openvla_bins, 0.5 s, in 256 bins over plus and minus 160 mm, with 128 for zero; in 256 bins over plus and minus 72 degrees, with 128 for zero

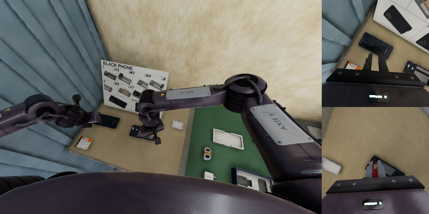R -44 159 630, 0 59 81, -90 35 -26, 10. L -348 67 616, -8 16 98, 99 -14 10, 17. Base. Head 5 54. Camera 1509, 0 -59 -81

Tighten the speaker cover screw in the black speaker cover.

127 127 126 128 74 54 0 128 128 128 128 128 128 40 128 128 128 128 128
